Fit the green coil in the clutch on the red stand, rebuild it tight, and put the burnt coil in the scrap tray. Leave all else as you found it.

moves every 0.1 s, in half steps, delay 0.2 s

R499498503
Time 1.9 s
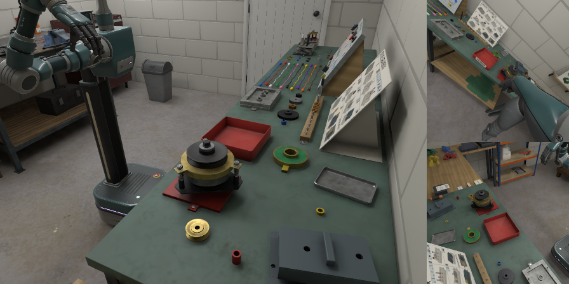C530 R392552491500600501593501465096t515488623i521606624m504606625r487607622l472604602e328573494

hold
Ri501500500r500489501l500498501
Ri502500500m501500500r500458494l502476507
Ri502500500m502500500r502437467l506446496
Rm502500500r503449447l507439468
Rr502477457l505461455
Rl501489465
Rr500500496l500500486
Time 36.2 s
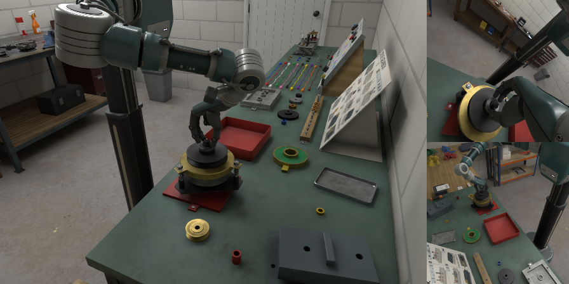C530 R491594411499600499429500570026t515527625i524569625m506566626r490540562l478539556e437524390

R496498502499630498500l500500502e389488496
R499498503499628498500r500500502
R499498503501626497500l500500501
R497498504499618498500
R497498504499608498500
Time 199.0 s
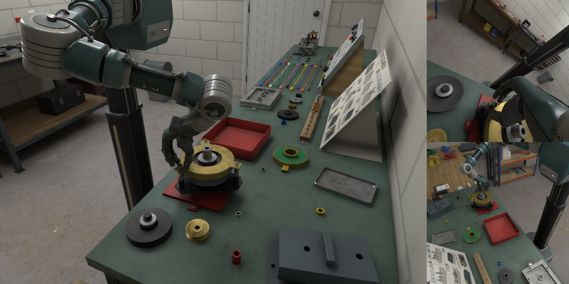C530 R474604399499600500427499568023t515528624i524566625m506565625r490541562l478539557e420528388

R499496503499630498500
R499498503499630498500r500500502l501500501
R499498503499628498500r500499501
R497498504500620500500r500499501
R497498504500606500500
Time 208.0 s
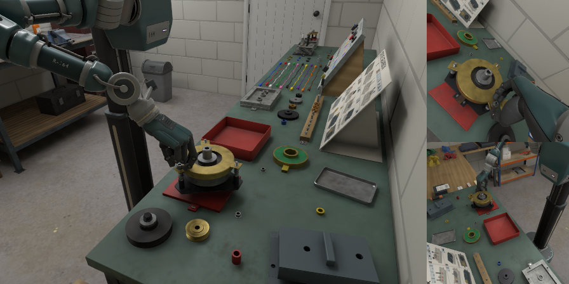C530 R473604399499600501597501474021t515529624i523564625m507565625r490540566l479539559e377515399

R501498502498592501500t500501500m500499500
R502498504498608501500t500505500i500496500m500495500
R502500504500620500500e605536460
R501502502500628500500t500505500i500496500m500494500
R502500499499630503500t500505500i500496500m500494500
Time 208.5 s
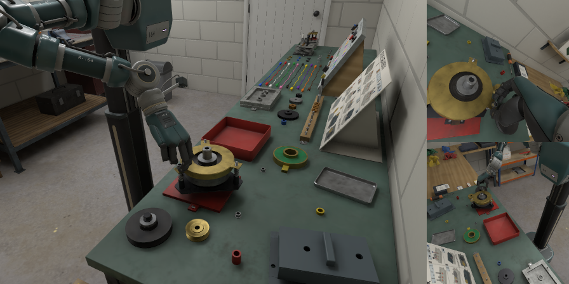C530 R473604399500600501557501418018t515530624i523564625m507564626r490540566l479539559e387521394

R500502504500618504500t501500500i500496500m500494500
R500500504499600503500t501500500i500495500m500497500e582516491
R498500505501568502500i500495500m500499499
R498500505501532502500i500495500
hold
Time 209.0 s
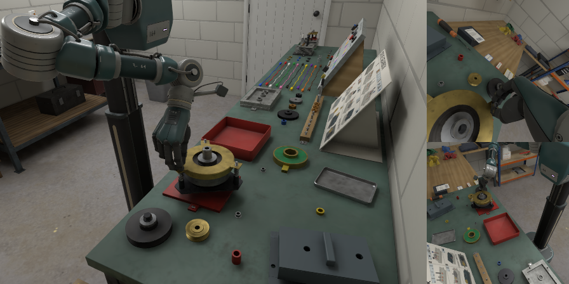C530 R474604399501600499461500408009t515534625i523557625m507558627r490540566l479539559e414528389

Rt500507498i500498499m499494498
Rt501512496i499496497m499491496r500500497l500500498
R498500505501494502500t501516495i498493497m499490496
R498498505500466500500t501512496i498494497m500493497r500500497l501500497
R498498505502434499500t500509497i498495498r500500497
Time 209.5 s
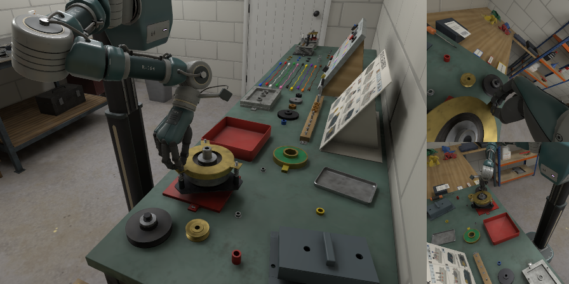C530 R474604399500600499448499415005t515535624i524555625m506557626r490540565l479539559e417529389

R497498504502402499500t500510497i498494498l501501498
R497498504502384499500t500511496i498492497r500500497l500500498
R497498504499374498500t500513496m499492497l500500498
R498498505499372498500r500501497l500500498
R498498505499380498500l500501498
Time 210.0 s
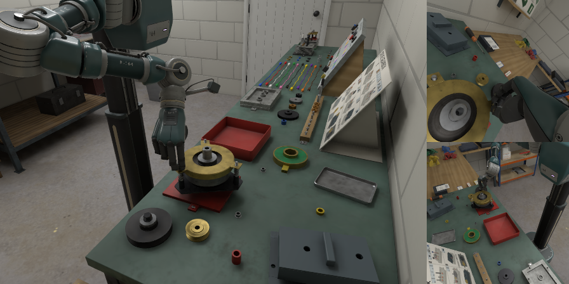C530 R473604399499600501506501400005t516536624i523555625m507556626r490540561l479540555e403525390

R497498504500390500500r500501498l500501498
R497498504501406497500
R499500503501426497500t499512496m500492496r499501498l500501499
R499500503501440497500
R499498503500444500500
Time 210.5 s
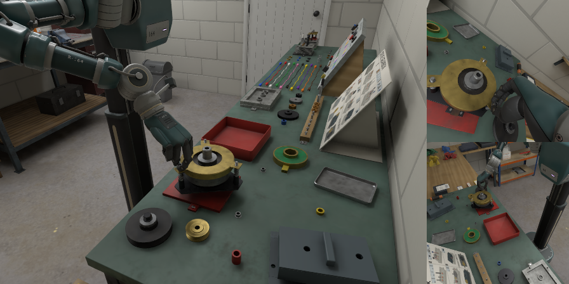C530 R473604399499600500586501449004t516537624i524555625m506556626r490541557l479541552e380517398

R499498503500446500500
R499498503500448500500
R499498503502448499500
R499500503499448498500
R499498503499446498500
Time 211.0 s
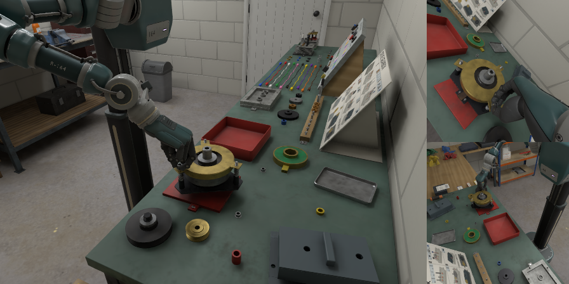C530 R473604399499600500600501496004t516536624i523555625m506556626r490542556l478542552e378514399

R499498503500444500500
R501500502500430500500
R502498504500416500500t498512495r500501499l500500499
R502498504500402500500
R502498504500386500500
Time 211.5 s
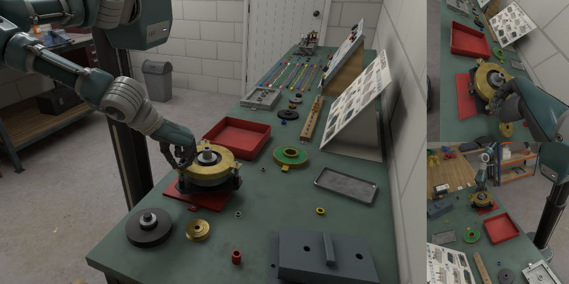C530 R473604399499600500590501543004t516536624i523555625m506556626r490542556l478542552e382517397

R502498504500376500500e590534469
R502498504500372500500
R501498502498370501500
R502498504500370500500
R502498504498370501500
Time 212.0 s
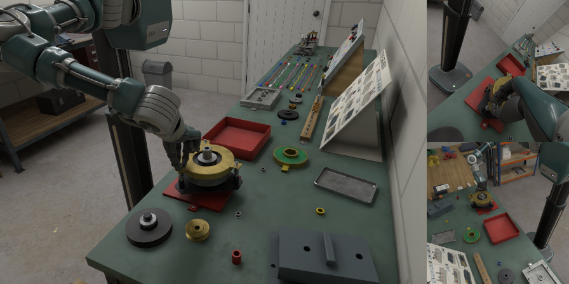C530 R473604399499600500516500599004t515535624i523554625m506556625r490543555l478542551e401525390

R502498504497370499500e579512497
R500498504497376499500t499508498i499496499m500496499
R500498504498394501500t500501500i500499500m500499500
R500498504498422501500t500499500i500501500m500501500
R500500504498458501500t499499500m500502500
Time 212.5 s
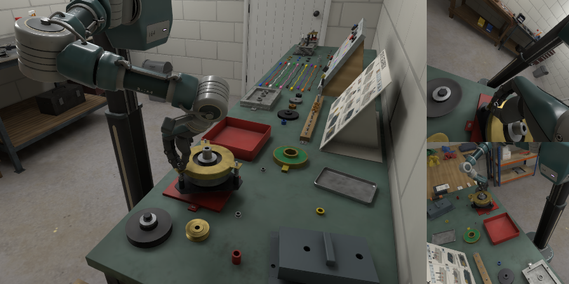C530 R473604399500600501419500559005t515535624i523555625m506555625r490543555l478542551e420529389

Rt499498499i499501499m500503499
Rt499498500i499502500m500503500
R499500503497512499500t500494500i500508500m500508500r500498502l501499502
R501498502499540498500i500509499r500499503l500499503
R498498501500572500500t500498500i500507500r500498507l501498506
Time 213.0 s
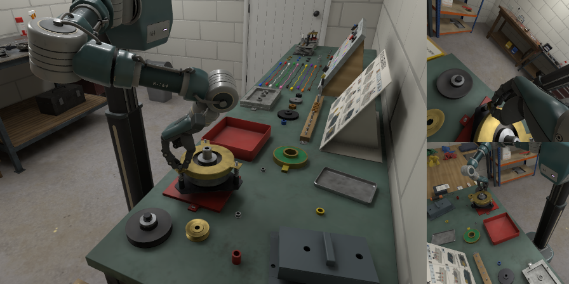C530 R474604399499600500404499527011t515532624i523558625m506558625r490543555l478542551e424530389

R498498501500600500500i500502500l500500504e463490498
R498500501500618500500l501500502
R498498501500628500500m501500500r500500502l500500502
R496498502500630500500i500499500r500500502
R496498502500628500500r500500502
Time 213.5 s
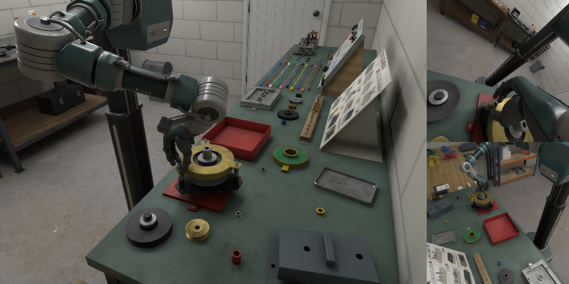C530 R474604399499600500440500580022t515529624i523566625m506565625r490540563l478540556e417528388

R499498503499628498500r500500502l501500502
R499496503499628498500r500500502
R497496504499624498500
R497498504500612500500l500499501
R498498505500600500500
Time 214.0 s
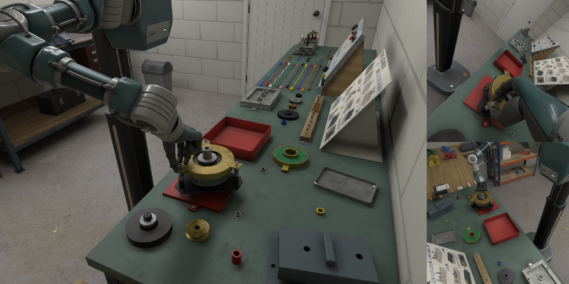C530 R473604398499600500544500590021t515529624i523565625m507565625r490540566l479540559e394523392

R500500504499584498500
R500498504499568498500
R500498504499556498500e478490511
R500498504500552500500
R501498506500550500500
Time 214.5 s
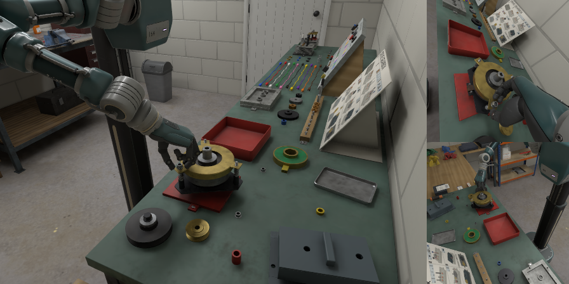C530 R473604398499600500596501529021t515529624i523565625m507565625r490540566l478539560e380515398

R499500507500552500500
R498500505500554500500
R500498504500558500500
R501498502500558500500
R502498504500562500500
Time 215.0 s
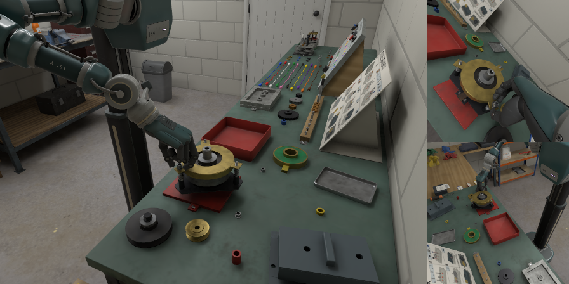C530 R473604399499600501599501485021t515529624i523565625m507565625r490540566l478539560e378514399

R501500502498576501500
R501498502498594501500m500499500
R501500502500610500500t500504500i500496500m500495500
R502500504500622500500
R502500504498628501500t500504500i500496500m500494500e625542463
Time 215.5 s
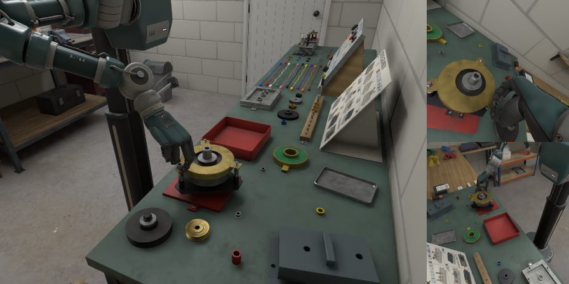C530 R473603399499600501572501431021t515529624i523565625m507565625r490540566l478539560e383518396

R502500504499630503500t500504500i500496500m500494500
R501500502499618503500t500504500i500496500m500499500
R498500505502600504500t500504500i500495500
R498500505501568502500t500499500i500495500
R497500504501532502500t501503499i500499499m499496499
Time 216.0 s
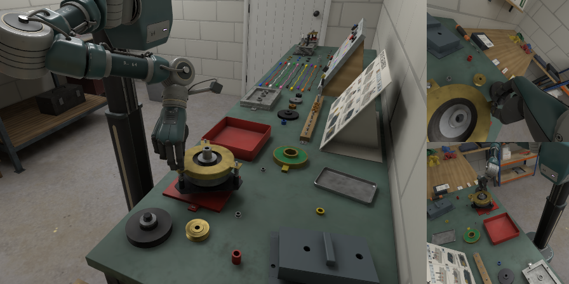C530 R474603399501600500476500403009t515534624i523559625m507558626r490540566l478539560e410528389

Rt502509497i499497498m499493498r500500498l501501498
Rt502511497i499497498r500500497
Rt501509497m500496498l501501497
R500500504500494500500t501509497r500500497
R499500503500466500500t501508498r500500497l501500498
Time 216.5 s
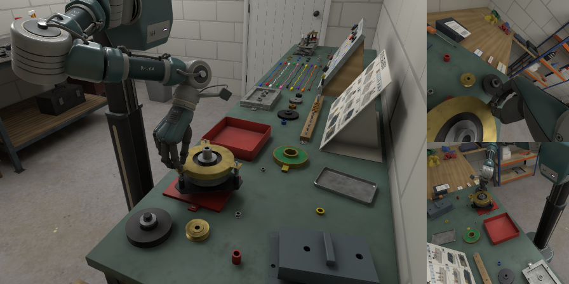C530 R473603399500600500448500414007t515535624i524557625m506557626r490540565l479539558e416530389

R499498503500434500500t501507498r500500497l500500498
R499498503500402500500m500497499r500500497l500500498
R499498503501384497500t500506498l500500498
R499496503501374497500m500498499r500501498l500501498
R499496503499374498500t500505499
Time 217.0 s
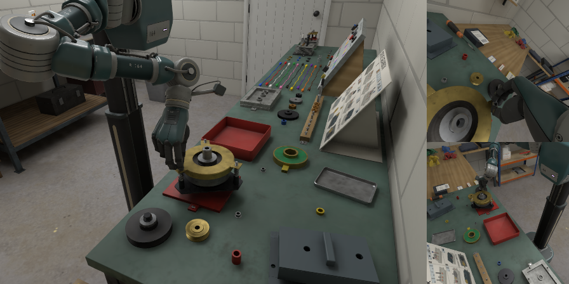C530 R473604399499600500485500401007t515536624i524558625m506556625r490540560l479540555e408528389

R500496504497380499500t500506499l500501499
R500498504499390498500t500507498m500497499r500501499l500501499
R500498504502408499500i499495498m500496498r500501498l500501498
R499498503502426499500e467484519
R500498504499440498500r500501498
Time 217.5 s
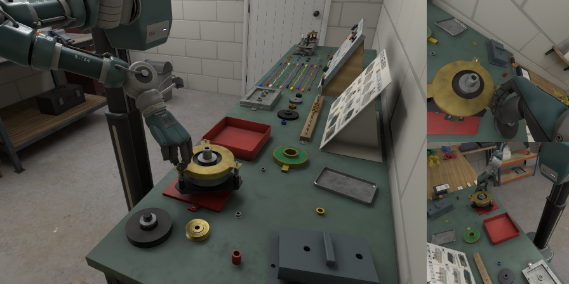C530 R473604399499600500578501437006t515536624i524558625m506557625r490541558l478541553e382518397

R500498504499446498500
R500498504500446500500t500506498i499496499m500497499r499501499
R502498504502446499500
R502498504499446498500t499504499r500500501
R500498504499448498500m500498499l501499501
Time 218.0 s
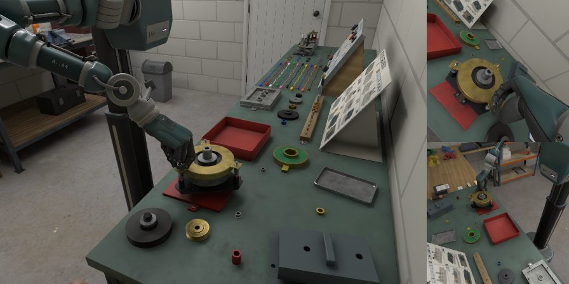C530 R473604399499600500599501487006t515536624i524558625m506557625r490542556l478542551e378514399

R499498503500448500500i499497499r500500502
R499498503500444500500l501499501
R502498504500430500500
R502498504500414500500
R502498504500400500500
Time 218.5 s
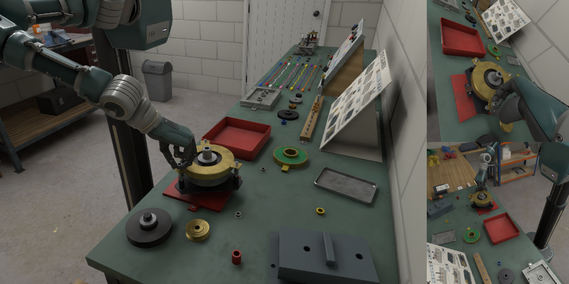C530 R473603398499600500595501532007t514535624i523558625m506557625r490542558l479541552e381515398

R500498504500388500500t501507498i500496499m500497499
R500500504500378500500r500500499e592540470
R502500504500372500500t501508498l500501499
R502498504500370500500r500501498
R500498504500370500500i499495498m500496498e598528487
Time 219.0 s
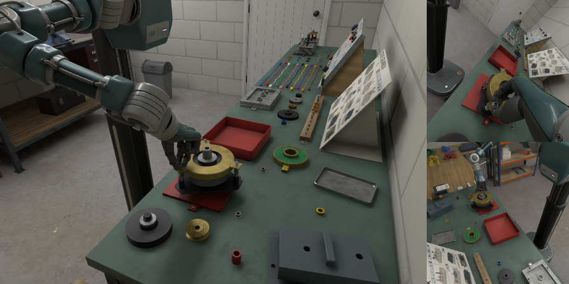C530 R473603399499600500537500593007t514535624i524557625m506556625r490542558l479541552e395524392

R498500505498370501500
R498500505498370501500
R500500504498378501500e560510500
R499498503498394501500
R499496503498420501500
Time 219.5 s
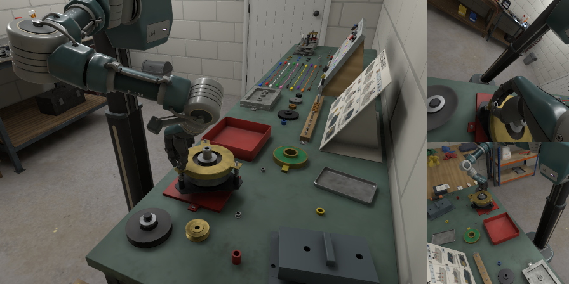C530 R474603399500600501433499574006t515535624i524557625m506556625r490543556l478542551e417530389

R499492503497456499500
R499484503
R498472501
R498470501
R499480503
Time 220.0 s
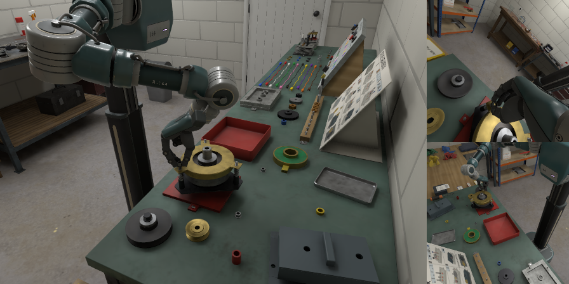C530 R474602399500600501403500526006t515535624i524557625m506556625r490543556l478542551e423530389

hold
hold
hold
R506490495499516503500
R516480483499536503500e511490499
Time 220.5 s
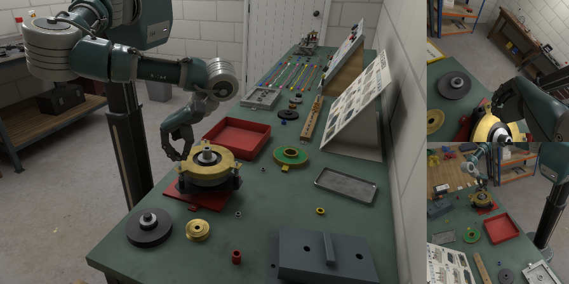C530 R474598399500600500404500526006t515535624i524557625m506556625r490543556l478542551e422529389

R534476465501562502500
R547478450501580502500
R556486441501594502500
R560492437500598500500
R562500436500598500500
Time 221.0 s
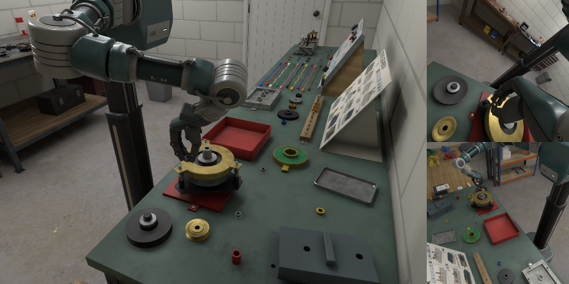C530 R481593391498600501425498566006t515535624i524557625m506556625r490543556l478542551e426528389

R562502436500598500500e538508506
R558510441500600500500e527508505
R551520446499600498500e510510502
R540540458499600498500
R529556468499600498500
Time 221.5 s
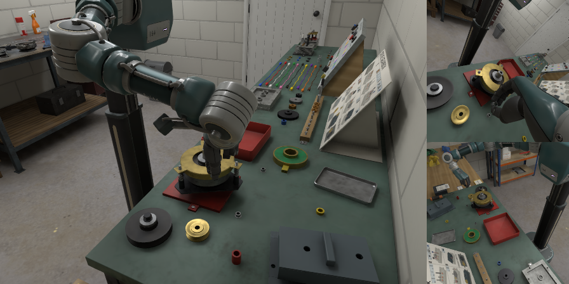C530 R497595375498600504502496600006t515535624i524557625m506556625r490543556l478542551e434530390

R519574480501600497500
R515586486501598497500
R510596493499592498500t501509498m500497499
R507600496499584498500e461522506
R503590501498564496500e478520504
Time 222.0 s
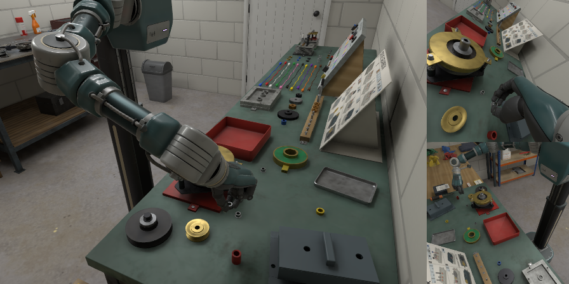C530 R504612367502600504576496564006t515536624i524557625m506556625r490543556l478542551e424536390

R499572503498542496500
R498548505497522499500
R498528505
R499514507
R498504505
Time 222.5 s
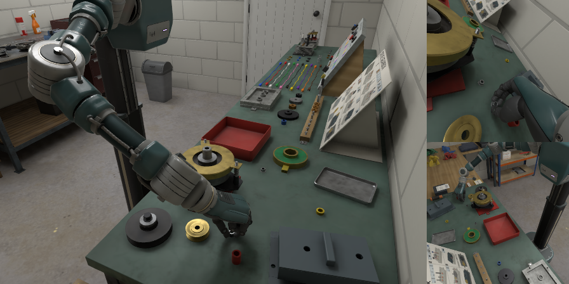C530 R504630366504600502596495528006t515536625i524557625m507556626r490543556l478542551e419541391

hold
hold
Rt501504499i499497500m500498499
Rt499500500i500499500m500499500
Rt500499500i500501500m500501500
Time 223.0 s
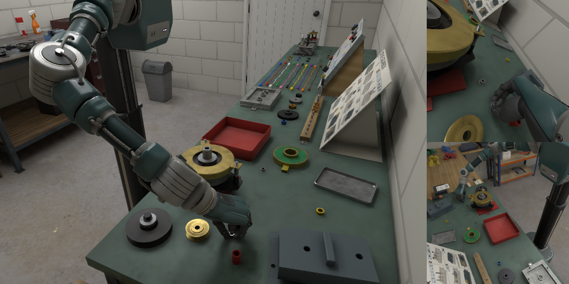C530 R504631366504600502596495527006t515536625i524558625m507556626r490543556l478542551e419542391

Rt500498500i500501499m500502500
Rt500497500i500502500m500503500
Rt500496500i500503500m500503500
Rt500490500i500509500m500509499r500498503l500499501
Rt500489500i499507500m500507499r500499503l500498505
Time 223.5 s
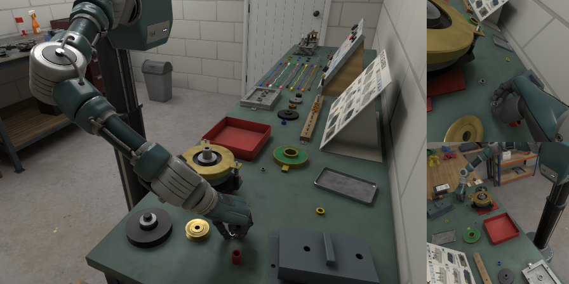C530 R504631366504600502596495527010t515535624i525560625m507559626r490543556l478542551e419542391

Rt500489500i499503500r500498507l500499504
Rt500492500m500501500l500499503
Rt500494501r500500503l500500502
Rr500500502
Rr500500502l501500502
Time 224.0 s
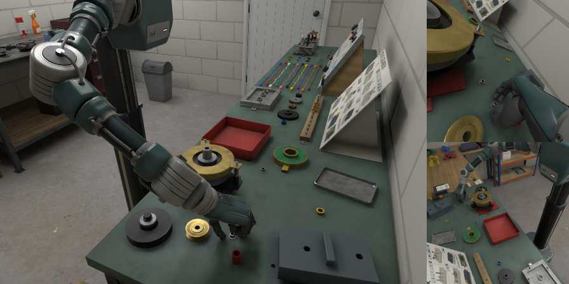C530 R505631366504600502596495527026t515526623i524566625m507567625r490541563l478540556e419542391

Rt500497501
Rl500500502
R497498504t501493501i500505500m500504500r500499501
R498476505498498505500t501491501i500506500m500505500l500500501
R500446509497494508500
R503406514496492511500t500499500i500502500l501499501
R500382518495490512500t499503499
R499374525495488512500t499504499
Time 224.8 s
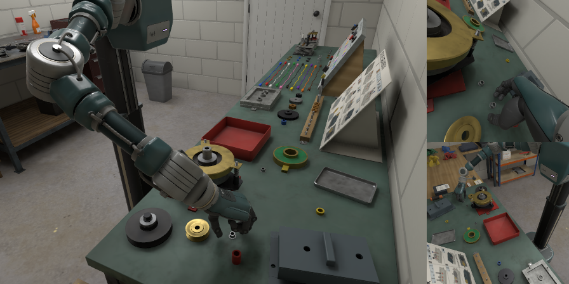C530 R504626367501600501596498529039t516518625i524571625m507571625r490540566l478540559e418539390

R500382536495486513500e484450495
R500406555497486512500
R500430578497486512500t500501500
R496460602495484512500
R496480620495484512500
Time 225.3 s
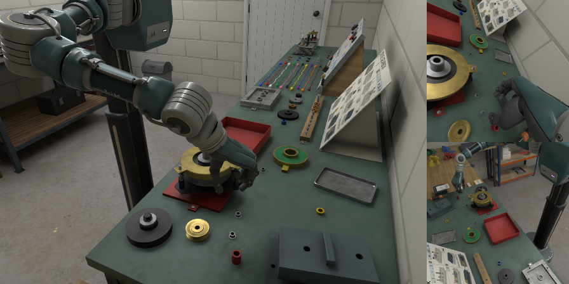C530 R504599374491600497592509538036t515521624i524572625m507572625r490540566l479539560e413526388

R495494631495486512500
R494500634495486512500
R496510624495486512500
R498522610495486509500e535504498
R497530580496488506500e533502499
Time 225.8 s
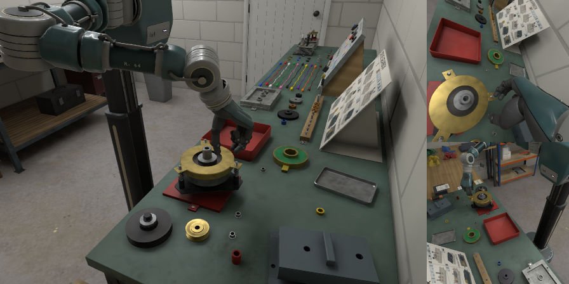C530 R503593402482598490585520549035t515522624i524572625m507572625r490540566l479539560e413524388

R497530553499492503500e522504500
R497520526e509506500
R496506511502498499500e498508501
Re496500500
hold
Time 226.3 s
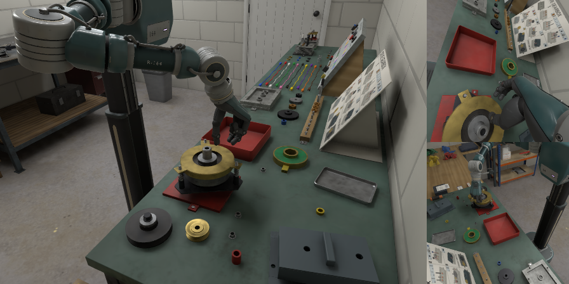C530 R503599419479597486579526555035t515522624i524572625m507572625r490540566l479539560e420525388

hold
hold
R501526502
R499550503
R499554503
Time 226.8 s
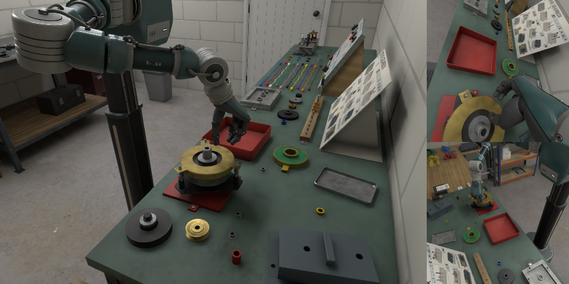C530 R503599419479597486579525556035t515522624i524572625m507572625r490540566l479539560e419525388

R499534503
R499516503
hold
hold
Rt500499500i500497500m500497500
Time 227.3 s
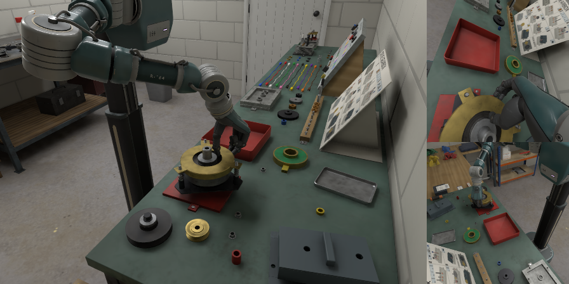C530 R503609419479597486579525556034t515522624i524572625m507572625r490540566l479539560e421528388

Ri500495500m500495500
Ri500495500m500495500
Ri500495500m500495500
Rt501506499i500497499m500497499l500500499
Rt502519496i499493498m499493497r500500498l500500498
Rt503530490i498488495m499488494r500500497l501500497
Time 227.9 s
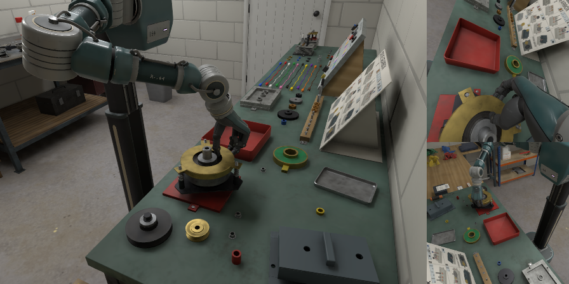C530 R503609419479597486579525556030t515522624i524568626m507567626r490540566l479539560e421529388

Rt503531489i498486495m499486494r500500497
Rt503531489i498484495m499484494r500500497l501501497
R499494503498500501500r500500497
R499490503r500500497l500500498
R499484503m500485494r500500497l500500498
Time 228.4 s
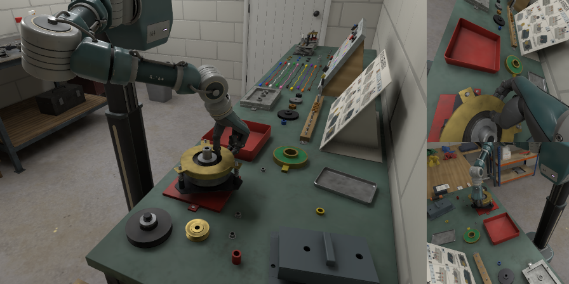C530 R503609419479597486579525556026t515525624i523567625m506567625r490540563l479539556e421529388

R500478504498500501500
R500472504497500504500r500501497l500501498
R500462504
R500452504497500504500
R499444503r499501499l500501499
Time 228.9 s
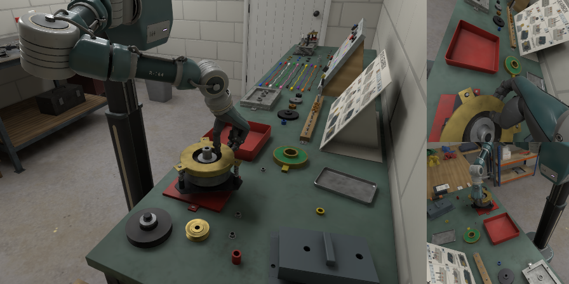C530 R503606419479597485579526556027t515525624i524566625m507566625r490540559l479540553e421528388

R499450503
R499462503
R499478503r500502499l500501499
hold
hold
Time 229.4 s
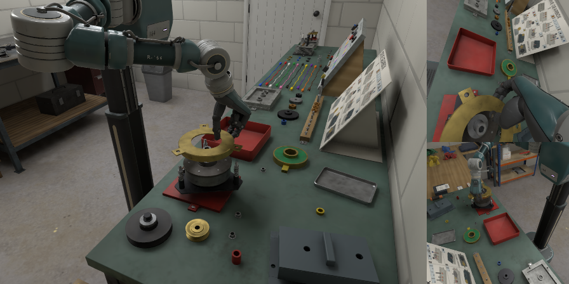C530 R503595419478596485579527556027t515525624i524566625m507566625r490541557l478541552e419525388

hold
R519498489499514503500
R542498473498530501500
R570498452498550501500
R585500438498562501500e553500503
